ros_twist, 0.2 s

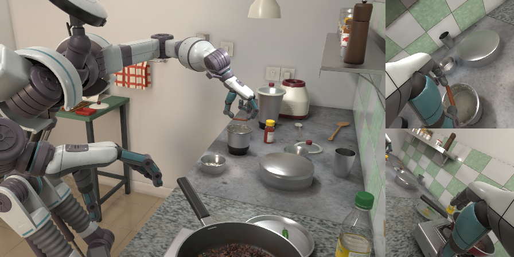R 402 -504 1136, 43 18 -88, 81 34 47, 119, tips 21 -14 152, 30 130 154, 6 130 155. L 669 250 1050, 0 1 -100, -96 27 1, 31, tips 23 -23 138, 24 -93 138, 8 -55 80. Base. Camera 596 -1102 1523, -8 93 -36, 100 10 1

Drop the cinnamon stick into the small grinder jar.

right_twist: {linear: {x: 0.000, y: 0.000, z: 0.000}, angular: {x: 0.00, y: 0.00, z: 0.00}}
right_gripper: {position: 0.119}
right_thumb: {thumb_x: 0.000, thumb_y: 0.000, thumb_z: 0.000}
right_index: {index_x: 0.000, index_y: 0.000, index_z: 0.000}
right_middle: {middle_x: 0.000, middle_y: 0.000, middle_z: 0.000}
left_twist: {linear: {x: -0.003, y: -0.006, z: -0.078}, angular: {x: 0.00, y: 0.00, z: 0.00}}
left_gripper: {position: 0.016}
left_thumb: {thumb_x: 0.000, thumb_y: 0.000, thumb_z: 0.000}
left_index: {index_x: 0.000, index_y: 0.000, index_z: 0.000}
left_middle: {middle_x: 0.000, middle_y: 0.000, middle_z: 0.000}
cmd_vel: {linear: {x: 0.000, y: 0.000}, angular: {z: 0.00}}
